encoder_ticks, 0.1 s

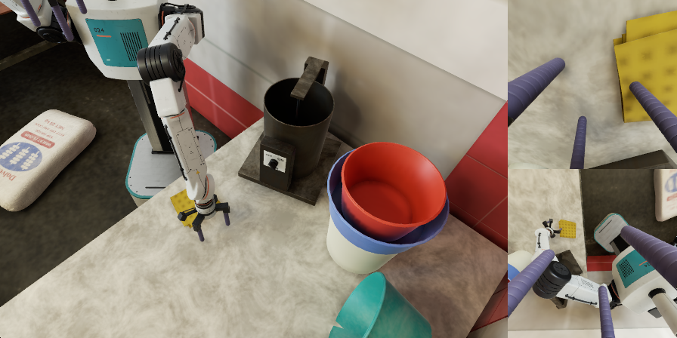R joints 155 14 72 75 99 137 -172, 433 8 726, 0 0 -100, 0 -100 0, 116. L joints 111 -4 -13 88 37 -26 -76, 630 317 19, 6 4 -100, -81 -58 -7, 112. Torso joints 719. Camera 1235 489 1221, -58 -1 -81, -1 100 0
3816,2206,2862,2901,3171,3611,91,116,3309,2003,1900,3047,2472,1748,1179,112,719

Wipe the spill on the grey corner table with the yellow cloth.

3815,2207,2862,2901,3171,3610,91,116,3334,1983,1911,3122,2511,1799,1164,112,719
